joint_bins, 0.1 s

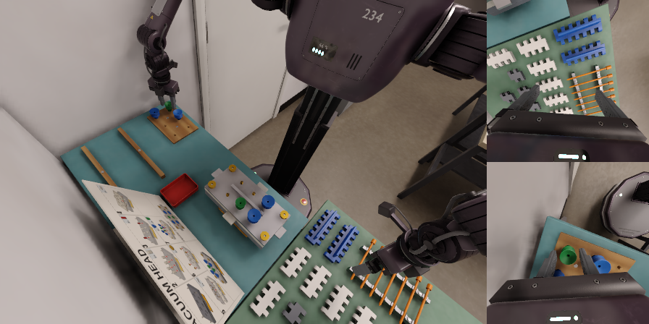R joints 84 105 -131 95 -43 -2 64, 195 -568 44, 0 0 -100, -25 97 0, 44. L joints 110 68 -130 113 -67 -1 -172, 402 328 182, 0 0 -100, -82 57 0, 110. Torso joints 863. Base. Camera 690 57 740, -51 -23 -83, -53 84 9

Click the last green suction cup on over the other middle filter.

127 128 128 128 129 128 128 101 128 128 128 128 128 128 128 255 128 128 128 128
